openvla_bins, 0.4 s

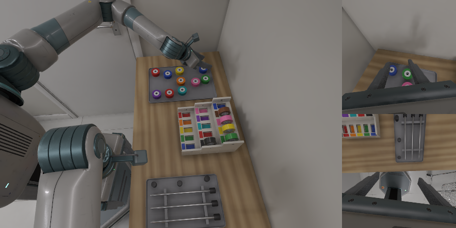R -134 177 473, 3 48 88, -11 87 -47, 128. L 178 -267 853, 68 -1 73, 45 79 -41, 61. Base. Camera 1556, -3 -48 -88

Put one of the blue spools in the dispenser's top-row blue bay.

128 128 128 128 128 128 255 132 118 164 124 106 74 121 128 128 128
